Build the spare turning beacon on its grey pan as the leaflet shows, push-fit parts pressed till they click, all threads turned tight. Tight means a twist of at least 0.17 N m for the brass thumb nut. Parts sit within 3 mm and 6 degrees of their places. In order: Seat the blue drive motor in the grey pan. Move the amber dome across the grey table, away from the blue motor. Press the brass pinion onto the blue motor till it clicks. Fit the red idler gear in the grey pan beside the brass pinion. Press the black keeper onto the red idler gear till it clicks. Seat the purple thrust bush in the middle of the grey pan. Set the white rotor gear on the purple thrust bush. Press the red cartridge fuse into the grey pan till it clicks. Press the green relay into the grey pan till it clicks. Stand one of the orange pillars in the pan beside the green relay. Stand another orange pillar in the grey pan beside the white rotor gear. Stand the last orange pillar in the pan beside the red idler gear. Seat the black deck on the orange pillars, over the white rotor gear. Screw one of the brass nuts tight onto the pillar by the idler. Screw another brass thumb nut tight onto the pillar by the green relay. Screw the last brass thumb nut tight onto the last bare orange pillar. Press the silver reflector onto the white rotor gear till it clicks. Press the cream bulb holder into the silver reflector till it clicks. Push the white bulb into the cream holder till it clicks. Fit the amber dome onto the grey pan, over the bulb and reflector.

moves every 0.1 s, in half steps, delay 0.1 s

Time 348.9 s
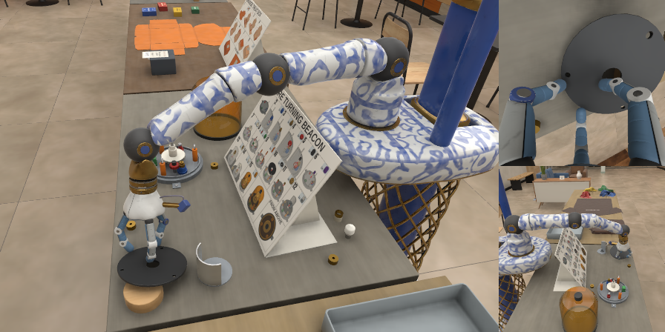C537 R443678402496596471446473420057t500464646i532519647m468517646e514593457

hold
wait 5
R502500501t500506498i490494497m508497498
Rt500499500i497498499m502501500
R500500500500502500500t500494501i503501500m496504501
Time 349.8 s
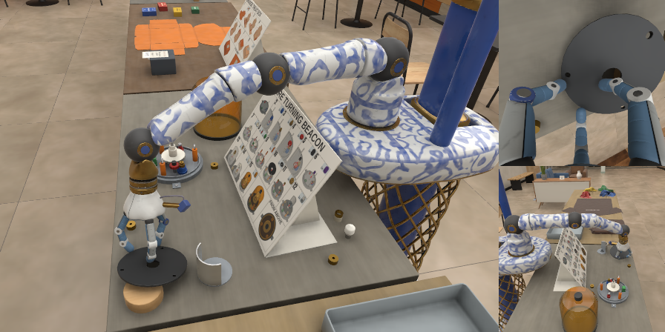C537 R444678402497596471446473420056t500465646i532519647m468517646e514593457

Rt500493501i505502500m495505501
R499498502t500493500
R501488503t500495500
R504478501501504498500m499500500
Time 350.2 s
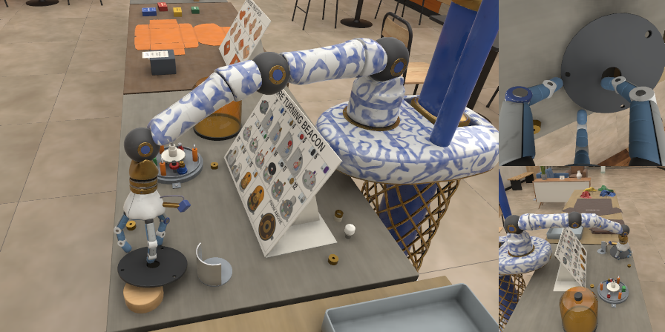C537 R444677402496596471446474420068t500458646i536521646m464521647e514592457

R513474488499526491500t500500501
R521474472497550484500t500501500
R524476464498560482500t500502500
R526480460498560482500
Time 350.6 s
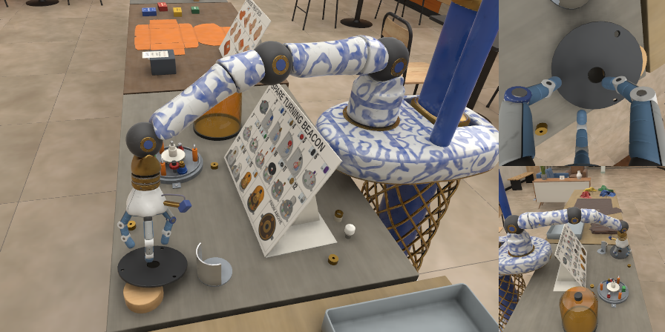C537 R447672398496595470426478437069t500457647i537521646m463521647e514586456

R520486469499548485500
R514492480500534489500
R506496489500516496500
hold
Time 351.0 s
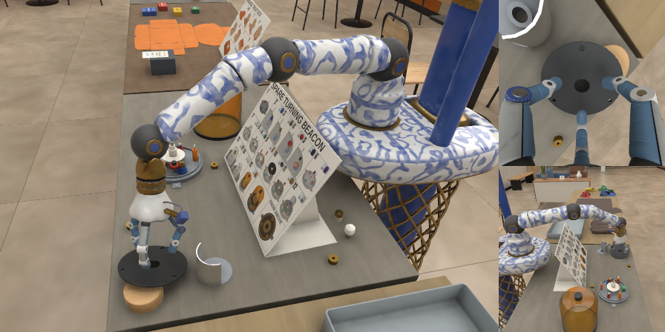C537 R450669392496596471408485464069t500458647i537521646m463521647e517582452

R499498502500500500500
hold
Rt500499500
R500500500t500489501i509505501m491505501
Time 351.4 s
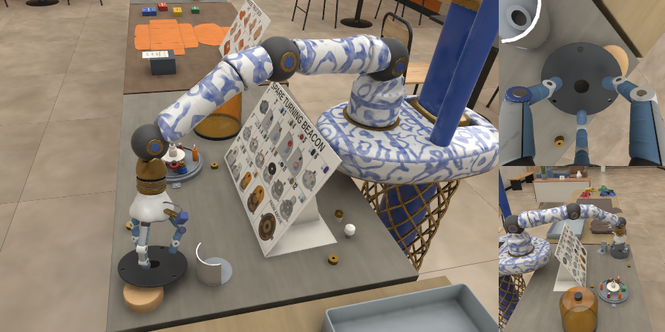C537 R450669392496596471408485464069t500458647i537521646m463521647e517582452

Rt500467499i529517499m471517499
Rt500447489i547527490m453527490
Rt500448480i547527481m453528481
Rt500467482i531518482m468518482
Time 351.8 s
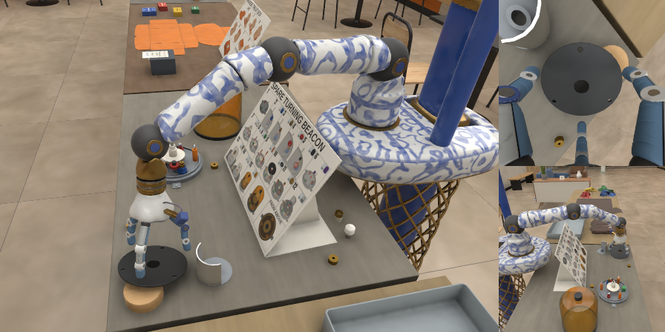C537 R450669392496596471408485464142t500414642i573542644m427542644e517582452

Rt500485489m485509488
Rt500492494
Rt500494494i502501498
Rt500500498
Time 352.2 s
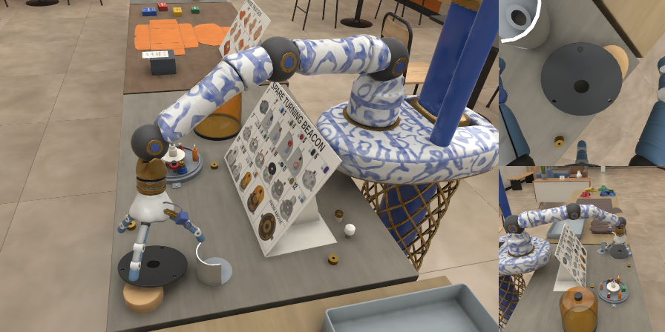C537 R450669392496596471408485464142t500391628i594554630m405555629e517582452

hold
Rt500503502i497498502m503498502
Rt500508507i492495506m508495506
Rt500512510i489494508m511493508
Rt500512509i489494508m511494508
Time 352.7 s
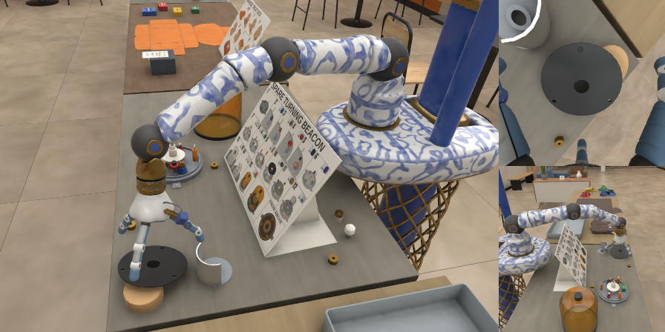C537 R450669392496596471408485464142t500394630i591552632m409553632e517582452

R500500500500498500500t500502501i499499501m502499501
Rt500505503i494497504m506496504
Rt500503502i497498502m503498503
R501506498t500503502
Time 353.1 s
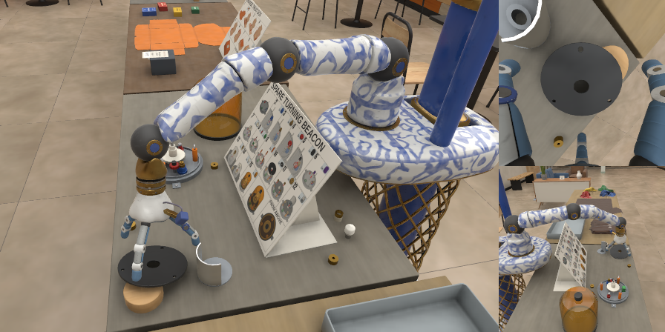C537 R450669392496596471408485463142t500403637i583548638m417548638e517582452

R500512496499500502500t500502502
R498516493t500501501i496498503m504498502
R500520494501500503500t500499500i500500501m501500500
R500522494t500501501i499499501m503499502
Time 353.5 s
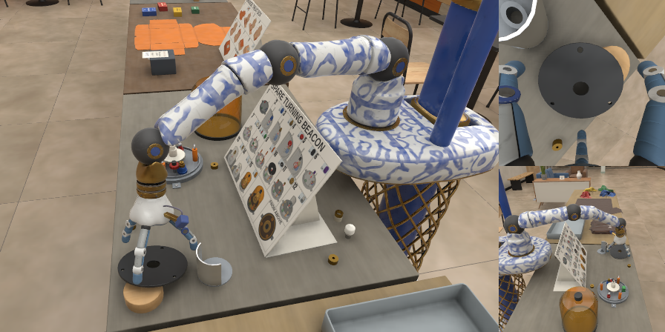C537 R450671391495596471408484463142t500407640i579545641m420546641e517584451

R500520494i501501499m499501499
R500518496
R498514495499498502500i501501499
hold
